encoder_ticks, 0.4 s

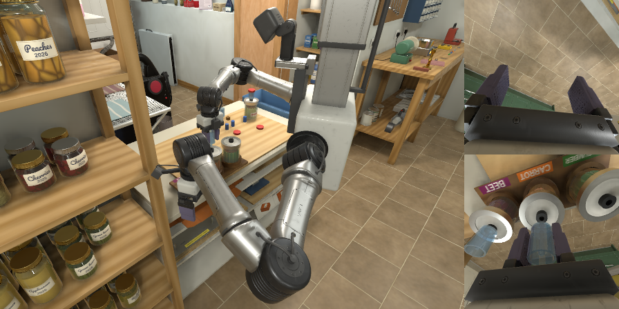R joints 106 9 -91 102 -75 88 -56, 417 67 201, 0 0 -100, -52 -85 0, 33. L joints 137 95 -111 130 -76 112 -142, 299 449 223, 0 0 -100, 0 -100 0, 94. Torso joints 398. Base. Camera 27 944 756, 27 -79 -56, -95 -32 0
3249,2147,1012,3206,1197,3049,1414,33,3604,3128,789,3523,1189,3324,436,94,398,0,0,2048

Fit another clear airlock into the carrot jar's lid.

3227,2148,995,3216,1171,3032,1419,20,3604,3128,789,3523,1189,3324,436,94,398,0,0,2048
